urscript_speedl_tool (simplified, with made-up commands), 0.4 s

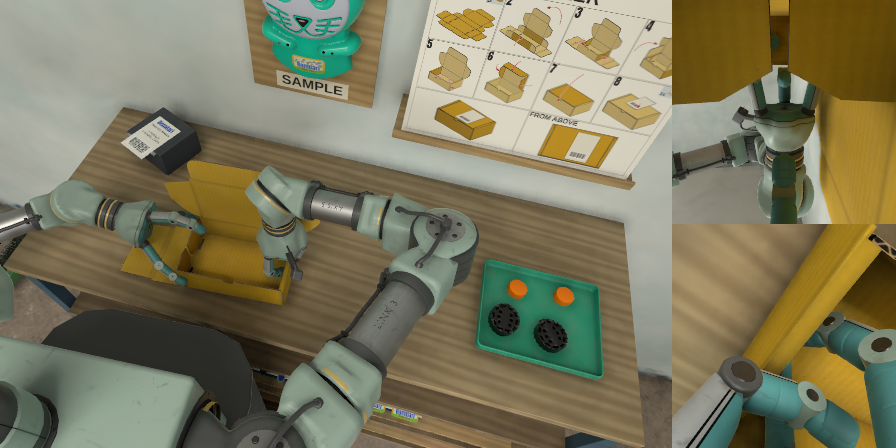R -67 844 445, 3 100 -2, -99 3 15, 26, tips 0 31 95, 13 6 145, -17 5 144. L -248 799 474, 95 27 -15, 0 48 88, 127, tips 0 84 146, 73 -46 144, -39 -22 149. Base. Camera 884, 3 84 54, 100 -4 0

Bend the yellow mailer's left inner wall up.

right: speedl(in_tool([0.004, 0.131, 0.014, -0.07, 0.00, 0.02]), a=5)
right: rq_move(213)
right: set_thumb([0.000, 0.000, 0.000])
right: set_index([0.000, 0.000, -0.001])
right: set_middle([0.000, 0.000, 0.000])
left: speedl(in_tool([0.001, -0.002, -0.002, 0.00, 0.00, 0.00]), a=5)
left: rq_move(54)
left: set_thumb([0.000, 0.007, -0.002])
left: set_index([0.011, -0.004, -0.003])
left: set_middle([-0.010, -0.005, 0.000])
set_base([0.000, 0.000, 0.000])
